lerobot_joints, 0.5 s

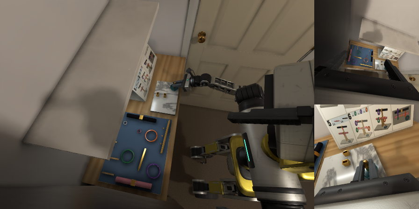R joints -41 25 40 125 -137 41 0, 335 -482 65, 82 -20 -53, -24 -97 -1, 13. L joints 152 26 -68 75 -73 108 57, 317 91 681, 69 -27 -67, -21 -96 16, 110. Torso joints 421. Base. Camera 413 122 887, 3 -47 -88, -100 -5 -1
{"right_j1.pos": -41.2, "right_j2.pos": 25.3, "right_j3.pos": 40.4, "right_j4.pos": 125.4, "right_j5.pos": -137.0, "right_j6.pos": 41.0, "right_j7.pos": 0.4, "right_grip.pos": 12, "left_j1.pos": 152.0, "left_j2.pos": 25.6, "left_j3.pos": -67.9, "left_j4.pos": 75.1, "left_j5.pos": -72.5, "left_j6.pos": 108.5, "left_j7.pos": 56.8, "left_grip.pos": 100, "t1.pos": 420.6, "forward.pos": 0.0, "left.pos": 0.0, "turn_left.pos": 0.0}

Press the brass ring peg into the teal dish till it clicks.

{"right_j1.pos": -40.5, "right_j2.pos": 24.6, "right_j3.pos": 38.7, "right_j4.pos": 123.7, "right_j5.pos": -138.0, "right_j6.pos": 39.8, "right_j7.pos": -0.6, "right_grip.pos": 0, "left_j1.pos": 152.0, "left_j2.pos": 25.4, "left_j3.pos": -67.9, "left_j4.pos": 74.9, "left_j5.pos": -72.6, "left_j6.pos": 108.4, "left_j7.pos": 56.7, "left_grip.pos": 100, "t1.pos": 420.5, "forward.pos": -0.1, "left.pos": 0.0, "turn_left.pos": 0.0}
